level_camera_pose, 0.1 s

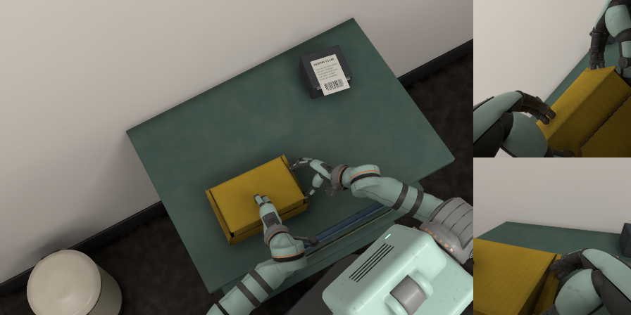R 86 1612 551, -62 74 -26, -36 3 93, 72, tips 16 -2 105, 20 83 105, 3 82 105. L -5 1598 464, -14 94 30, 39 34 -86, 50, tips 13 -14 105, 18 -75 105, 4 -77 105. Base. Camera 2469, -5 93 36, 100 5 0
R522903388438574474464503593072t500500500i500500500m500500500 L499899366486594530539534414050t500500500i500500500m500500500 B500500500

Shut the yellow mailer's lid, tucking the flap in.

R521904388439574473464504593072t497499500i498499500 L500900364492598517540519410055t500504500i500498500m500499500
